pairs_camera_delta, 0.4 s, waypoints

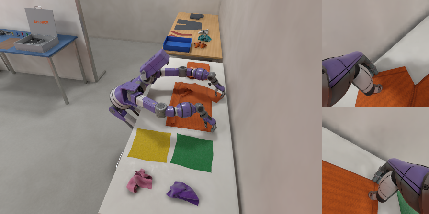R 397 171 1537, 2 76 65, 92 24 -30, 29, tips 15 25 124, 21 69 126, 4 69 125, -12 70 122. L 574 -109 1863, 2 76 65, -93 -22 28, 30, tips 15 -24 124, 21 -69 125, 4 -69 125, -12 -70 122. Base. Camera 1956, 2 -75 -66

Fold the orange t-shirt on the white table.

R: position x=+0 y=+6 z=+5 grip=-1 thumb thumb_x=+0 thumb_y=+0 thumb_z=+0 index index_x=+0 index_y=+0 index_z=+0 middle middle_x=+0 middle_y=+0 middle_z=+0 ring ring_x=+0 ring_y=+0 ring_z=+0 | L: position x=+0 y=+6 z=+6 thumb thumb_x=+0 thumb_y=+0 thumb_z=+0 index index_x=+0 index_y=+0 index_z=+0 middle middle_x=+0 middle_y=+0 middle_z=+0 ring ring_x=+0 ring_y=+0 ring_z=+0
